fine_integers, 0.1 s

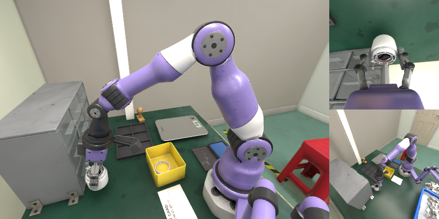R 337 162 79, 18 15 -97, -63 78 0, 55. Camera 43 320 434, 41 -78 -48, -88 -47 0
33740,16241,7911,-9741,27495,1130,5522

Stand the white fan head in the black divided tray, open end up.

33736,11620,8402,-8953,27838,1015,4930
